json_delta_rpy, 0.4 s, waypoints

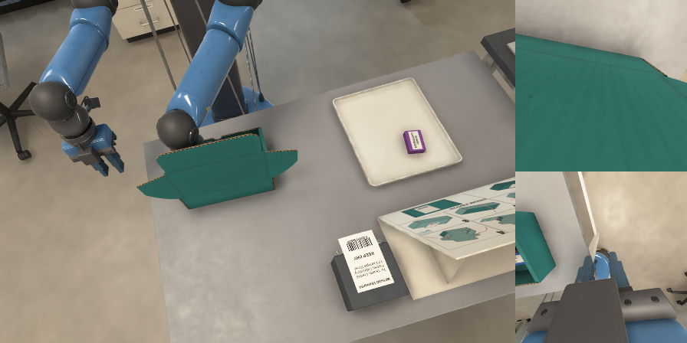R 435 -271 112, 14 1 -99, 1 -100 0, 28. L 486 -60 54, 0 0 -100, 0 -100 0, 58. Base. Camera 862 73 805, -43 0 -90, 19 98 -10

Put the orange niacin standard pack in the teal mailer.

{"right": {"position": {"x": -0.5, "y": 0.4, "z": 0.4}}, "left": {"position": {"x": -0.6, "y": -0.5, "z": -3.2}, "rotation": {"roll": -0.1, "pitch": -0.1, "yaw": 0.0}, "grip": 0.78}}
